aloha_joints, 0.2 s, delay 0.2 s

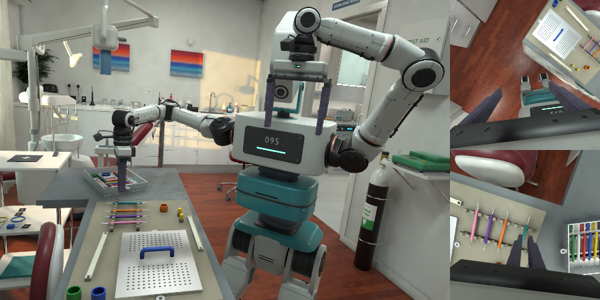R joints 52 102 -53 113 -83 87 48, 314 -503 81, 0 -1 -100, -58 -81 1, 14. L joints 156 27 -103 95 -31 104 -112, 287 103 400, 0 0 -100, 0 -100 0, 128. Torso joints 367. Base. Camera 1075 347 497, -85 -48 -21, -50 86 9
[2.719, 0.476, -1.803, 1.657, -0.536, 1.815, -1.951, 1.00, 0.907, 1.788, -0.920, 1.965, -1.455, 1.519, 0.840, 0.11, 0.367, 0.000, 0.000, 0.000]

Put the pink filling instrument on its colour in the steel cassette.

[2.718, 0.477, -1.803, 1.657, -0.536, 1.815, -1.951, 1.00, 0.941, 1.416, -0.790, 1.959, -1.601, 1.751, 1.222, 0.11, 0.367, 0.000, 0.000, 0.000]
